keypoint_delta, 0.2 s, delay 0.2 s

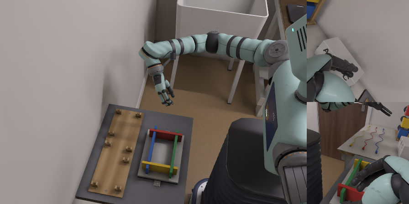R 107 860 739, 58 80 -18, -22 -5 -97, 28, tips 13 19 105, 18 60 105, 4 60 105. L 24 768 228, -48 15 86, 75 -44 49, 81, tips 13 10 103, 18 -89 104, 3 -89 105. Base. Camera 1032, 3 77 64, 100 -4 0

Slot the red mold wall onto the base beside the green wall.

done
